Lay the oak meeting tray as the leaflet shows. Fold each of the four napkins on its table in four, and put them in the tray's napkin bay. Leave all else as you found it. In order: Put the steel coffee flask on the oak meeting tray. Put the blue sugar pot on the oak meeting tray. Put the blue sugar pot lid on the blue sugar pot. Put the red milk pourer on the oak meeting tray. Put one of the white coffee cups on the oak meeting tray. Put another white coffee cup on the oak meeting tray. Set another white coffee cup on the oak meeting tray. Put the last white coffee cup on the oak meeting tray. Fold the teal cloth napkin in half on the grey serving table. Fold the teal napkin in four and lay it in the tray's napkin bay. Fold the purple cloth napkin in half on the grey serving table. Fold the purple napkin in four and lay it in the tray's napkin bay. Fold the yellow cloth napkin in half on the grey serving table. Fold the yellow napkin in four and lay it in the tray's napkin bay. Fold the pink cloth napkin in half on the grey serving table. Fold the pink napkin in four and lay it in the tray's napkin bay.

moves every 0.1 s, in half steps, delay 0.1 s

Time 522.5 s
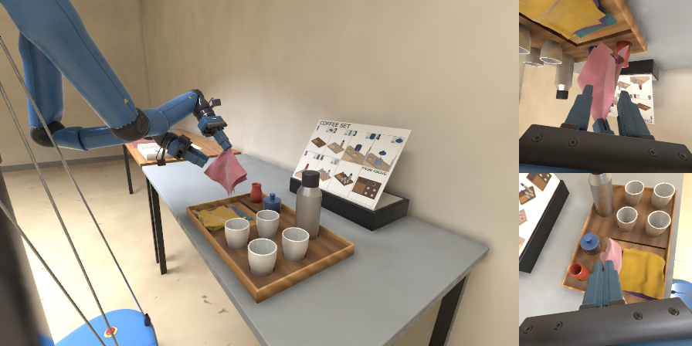C517 R475545466558572462445500416002e414518415 L454559468587550497508491599037e324531455

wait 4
L509504502
L518508506500500500495
L522510508
L524512505500500500490
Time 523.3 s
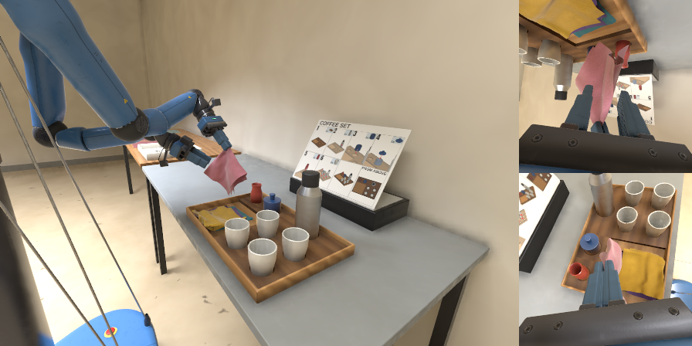C517 R475545466558572462445500416002e414518415 L457560469587550497508491599032e328532456

L523512503
L521510502500500500495
L518512500
L520512498500500500497
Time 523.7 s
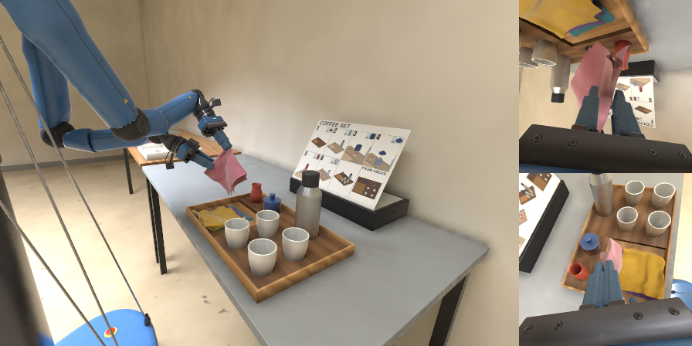C517 R475545466558572462445500416002e414518415 L461562470587550497508491599022e331532457

L520510498
L520510500
L518512500500500500497
L516510499
